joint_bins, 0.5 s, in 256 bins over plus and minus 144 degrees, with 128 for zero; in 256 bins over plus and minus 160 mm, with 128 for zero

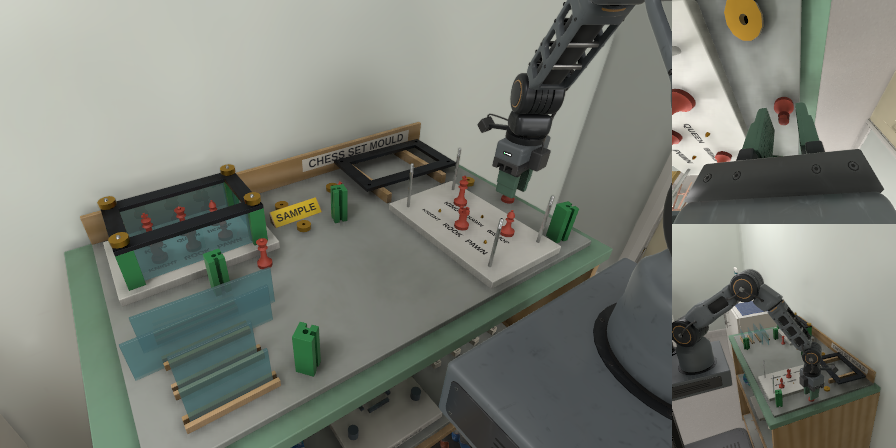R joints 33 49 95 0 36 -40, 468 -267 48, 1 0 -100, 12 -99 0, 30. Torso joints 523. Base. Camera 11 418 495, 70 -41 -58, -52 -85 -1

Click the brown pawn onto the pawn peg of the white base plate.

128 128 128 128 128 128 0 128 128 128 128
